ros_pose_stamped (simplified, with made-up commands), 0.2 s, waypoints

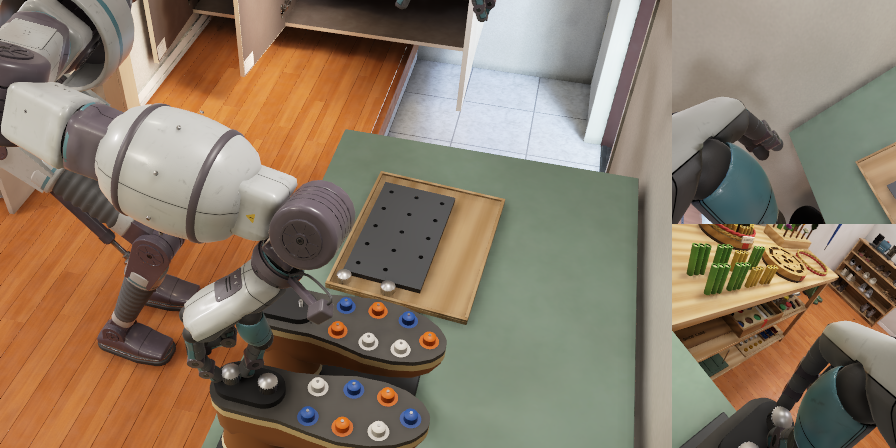R 622 -755 196, 1 0 -100, -93 -36 -1, 8, tips 21 38 152, 24 76 154, 9 56 78. L 760 -23 346, 0 0 -100, -100 0 0, 119, tips 22 14 152, 30 -130 154, 6 -130 154. Base. Camera 921 -1332 1052, -19 70 -69, 97 26 0
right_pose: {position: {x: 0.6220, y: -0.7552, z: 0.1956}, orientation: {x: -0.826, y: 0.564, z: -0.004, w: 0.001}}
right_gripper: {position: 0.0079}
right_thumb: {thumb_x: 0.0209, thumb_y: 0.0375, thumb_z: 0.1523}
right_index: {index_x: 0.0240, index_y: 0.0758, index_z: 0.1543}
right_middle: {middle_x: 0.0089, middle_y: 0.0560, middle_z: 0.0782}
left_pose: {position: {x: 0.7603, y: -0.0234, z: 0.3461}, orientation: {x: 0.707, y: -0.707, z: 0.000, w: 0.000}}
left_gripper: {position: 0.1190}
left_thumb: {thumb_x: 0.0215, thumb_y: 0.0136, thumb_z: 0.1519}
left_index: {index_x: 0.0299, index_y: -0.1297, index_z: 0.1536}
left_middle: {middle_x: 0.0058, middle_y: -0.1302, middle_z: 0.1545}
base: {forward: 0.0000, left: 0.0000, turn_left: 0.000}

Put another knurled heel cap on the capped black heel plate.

right_pose: {position: {x: 0.6224, y: -0.7561, z: 0.1950}, orientation: {x: -0.683, y: 0.731, z: -0.002, w: 0.001}}
right_gripper: {position: 0.0000}
right_thumb: {thumb_x: 0.0231, thumb_y: 0.0509, thumb_z: 0.1490}
right_index: {index_x: 0.0254, index_y: 0.0634, index_z: 0.1506}
right_middle: {middle_x: 0.0088, middle_y: 0.0560, middle_z: 0.0790}
left_pose: {position: {x: 0.7601, y: -0.0242, z: 0.3460}, orientation: {x: 0.707, y: -0.707, z: -0.001, w: 0.000}}
base: {forward: 0.0001, left: 0.0000, turn_left: 0.000}
